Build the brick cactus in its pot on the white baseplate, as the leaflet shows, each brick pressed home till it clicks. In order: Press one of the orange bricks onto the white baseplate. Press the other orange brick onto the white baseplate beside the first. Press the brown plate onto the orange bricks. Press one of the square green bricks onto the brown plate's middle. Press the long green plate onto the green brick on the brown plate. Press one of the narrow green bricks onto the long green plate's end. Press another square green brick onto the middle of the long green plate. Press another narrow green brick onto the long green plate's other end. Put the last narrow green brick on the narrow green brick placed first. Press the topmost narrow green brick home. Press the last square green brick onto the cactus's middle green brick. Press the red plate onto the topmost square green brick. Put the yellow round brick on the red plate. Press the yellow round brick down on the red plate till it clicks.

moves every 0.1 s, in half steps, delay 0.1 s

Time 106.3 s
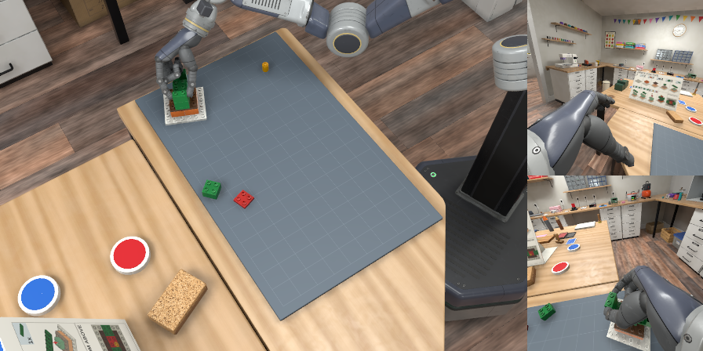C558 R447754456509574433401501487016t517524624i516566625m507545563r490542556l478542551e541741487 L605708365423564496521530593096t515512623i521394624m504394625r487393622l472396602e620726446

Rt498513497r500501500
hold
hold
R502504500t499506499i500494499
R502498500t501500500i500499500
Rt500499500i500501500
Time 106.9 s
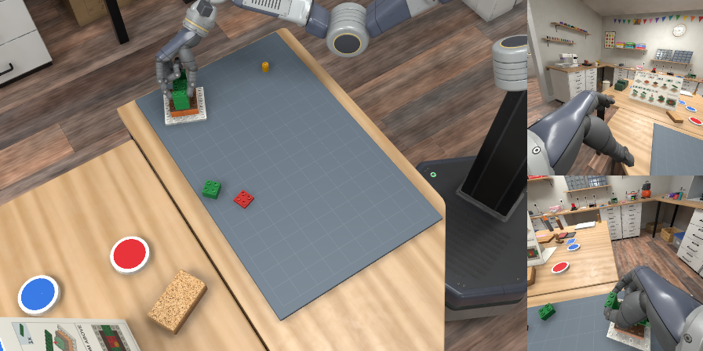C558 R447754456510574433401501487017t517524624i515567625m507545563r490543556l478542551e541741486 L605708365424564496521530593096t515512623i521394624m504394625r487393622l472396602e620726446

Rt500498500i500503500
Rt499497500i500504500
R504494498t499495500i500506500m500499503r500499502l500499501
R504486498502500502500t499496500i500505500m500500506r500500504l500500503e497498508
R504478498t499499500i500504500m500499507r500499504l500499504
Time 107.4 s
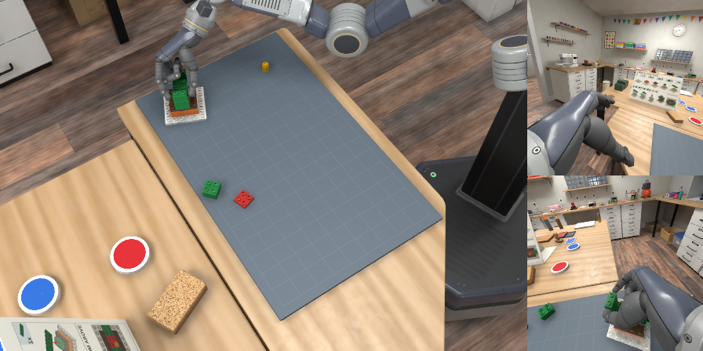C558 R447754455509575434401501487025t516518624i515573625m507544566r490542558l478541552e541741487 L605708365424564496521530593096t515512623i521394624m504394625r487393622l472396602e619726446

R504472500506500503500t499500500m500500506l501497504
R504472498510500503500m500500505r500497504l501498505
R504478496508500501500r500498504
R504486498506500501500
Rr500500502l501500501
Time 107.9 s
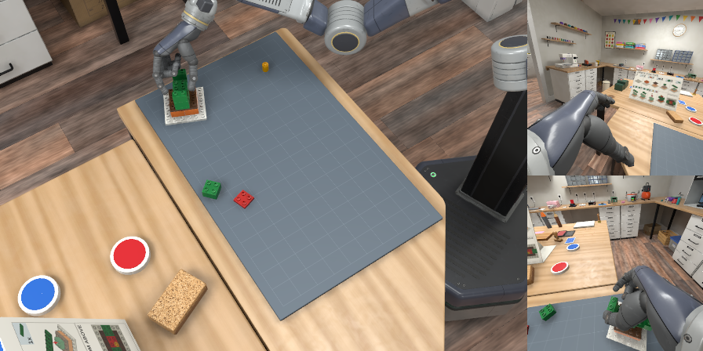C558 R447748455508579439401500487026t515518624i515575625m507544574r490540564l478539559e540740487 L605708365424564496520530593096t515512623i521394624m504394625r487393622l472396602e619726446

hold
R502498500t500504500i500496500r500501502l500500501
Rt500505500i500495500
Ri500495500
Rt500504500i500495500
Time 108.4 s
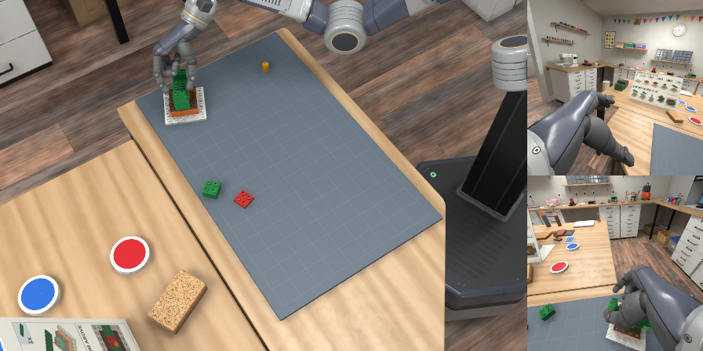C558 R447748455508579439401500487020t515522624i516571626m507544574r490540566l478539560e539740487 L605708365424564496521530593096t515512623i521394624m504394625r487393622l472396602e619726446

Rt500504500i500495500
Rt500504500i500495500
Rt500504500i500495500
Rt500504500i500495500
Rt499504500i500494500
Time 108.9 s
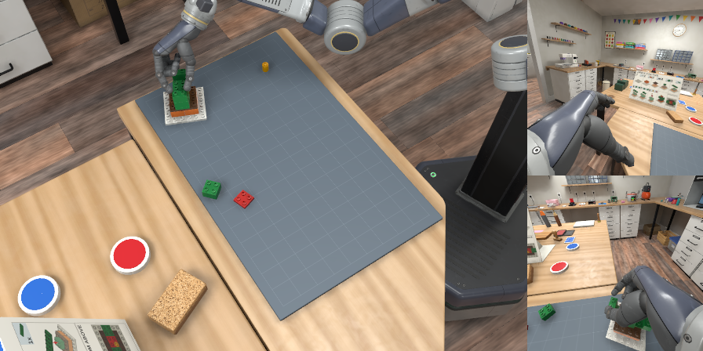C558 R447748455508579439401500487010t516528624i516563626m507544574r490541566l478539560e539740487 L605708365424564496521530593096t515512623i521394624m504394625r487393622l472396602e619726446

Rt499504500i500494500
Rt500504500i501494500
Rt500504500i501494500
Rt500505500i501494500
Rt500505500i500495499
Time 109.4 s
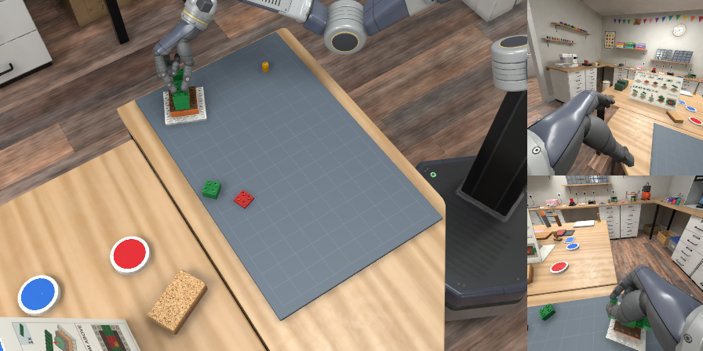C558 R447748455508579439401500487000t515534624i517554626m507544574r490541566l478539560e539740487 L605708365424564496521530593096t515512623i521394624m504394625r487393622l472396602e619726446

Rt500505500
Rt500505500
Rt500505500
Rt500502499i500499500
Rt501509497i502491497m500500499r500500498l501500499
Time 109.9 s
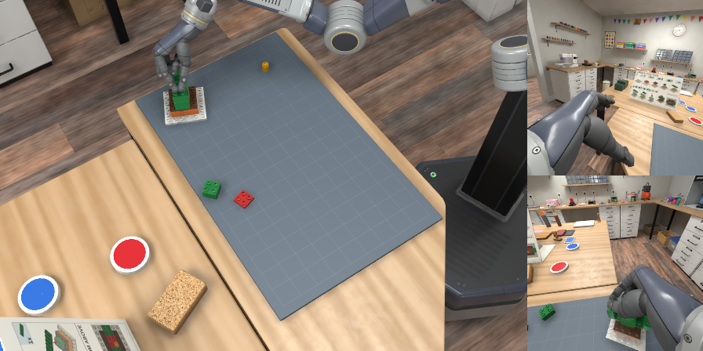C558 R447748455508579439401500487000t515540624i517551626m507544574r490541566l479539560e539740487 L605708365424564496521530593096t515512623i521394624m504394625r487393622l472396602e619726446

Rt500505498i501494498m500500497r500500497l501500497
Rr500500497
Rm500500497r500500497l500500497
R504504500500498502500m500500497r500500497
R504508500t501504499r500501498l500501498
R504508500i501496499
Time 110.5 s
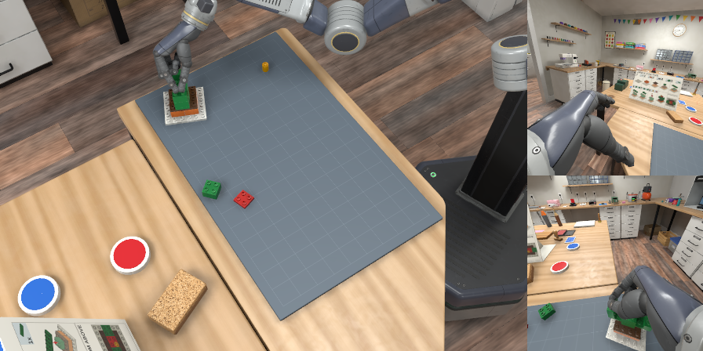C558 R447749455508579439401499486000t515540624i517551625m507544569r490541561l479540555e540740487 L605708365424564496521530593096t515512623i521394624m504394625r487393622l472396602e619726446

R502508500
Rt500506497i502492497
Rt500514494i503485493m500500499r500500499
Rt501520491i504479490m500500497r500501498l500501498
Rt500516493i500484493r500501497
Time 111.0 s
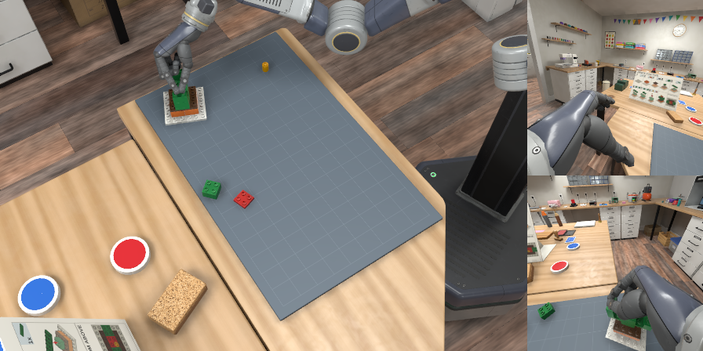C558 R447750455508579439401499486000t517541624i522549625m507544567r490541560l478541554e540740487 L605708365424564496521530593096t515512623i521394624m504394625r487393622l472396602e619726446

R502502498t499511496i498490496m500500498
R502496500t499505497i502495498m500500501r500499501l501499501
R502488500t499496499i500506500m500500505l501498503
Rt499489500i497513501m500499508r500499506l500499502
R504492500t499489501i498513501m500500506l500498503
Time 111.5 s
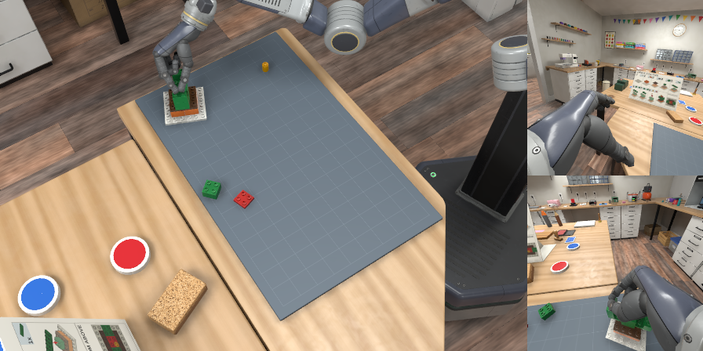C558 R447748455508579439401500486000t515537623i517556625m507543571r490541561l479540555e539740487 L605708365424564496521530593096t515512623i521394624m504394625r487393622l472396602e619726446

Rt499493501i498508501m500500504r500500504l501499503
R504496500t500498501i499502500
R504496498r500500502l500500502
R507490493t500501500
R510484483500502500500t500502500l500501501
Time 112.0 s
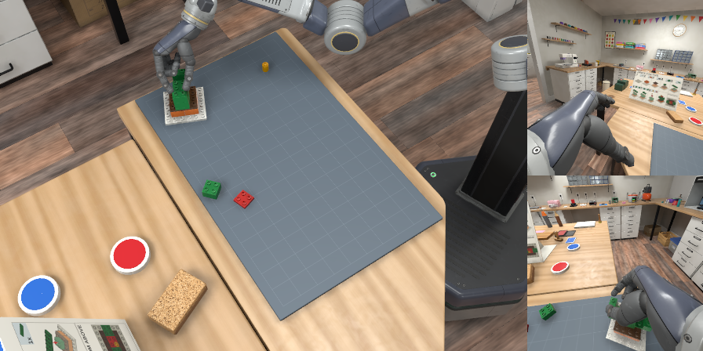C558 R447748455508579439401500486008t515530624i516563626m507543575r490541566l479538559e540740487 L605708365424564496520530593096t515512623i521394624m504394625r487393622l472396602e619726446

R516484466498508500500
R522488448496512500500
R530498433494516499500
R533504425494520499500
R535510422494522499500
